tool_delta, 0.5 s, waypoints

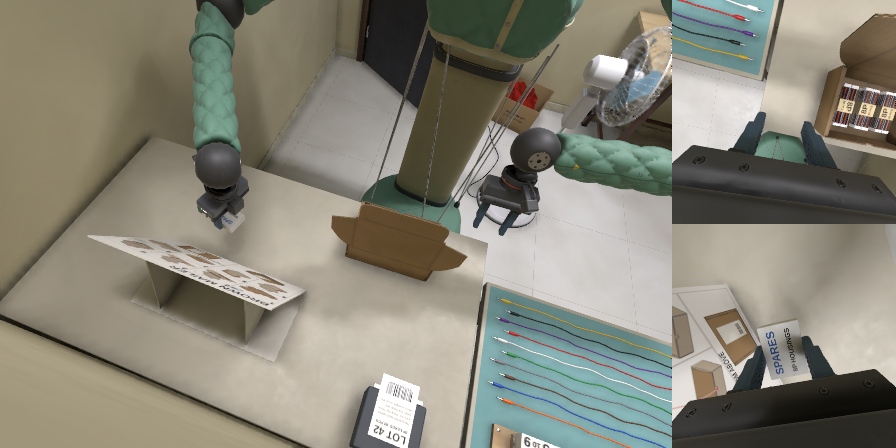R -226 726 475, -14 98 10, 56 0 83, 49. L 404 694 447, -8 97 -25, -95 0 31, 50. Base. Camera 1641, 4 84 53, 100 -5 0

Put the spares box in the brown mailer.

R428577478511500441497 L499500499500500500500 B500500500
